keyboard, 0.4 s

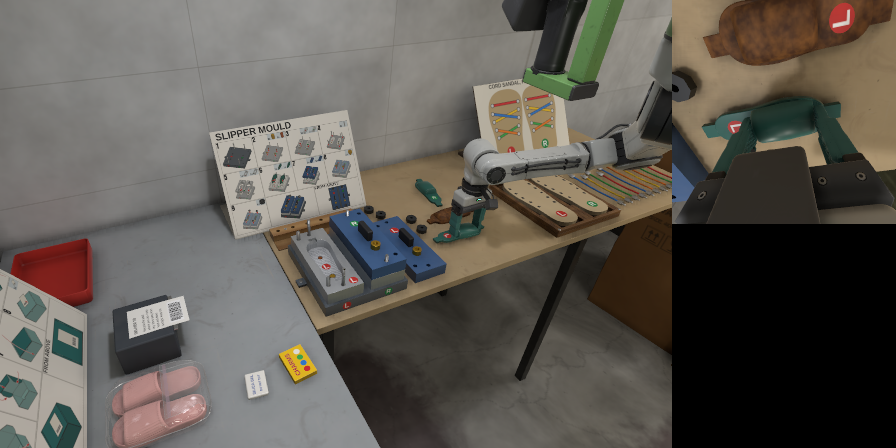R 377 719 991, 0 100 0, 90 0 43, 71. Base. Camera 717, 1 58 81, 100 -1 0

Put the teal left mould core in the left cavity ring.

> a36 r80 s15 q15 x10
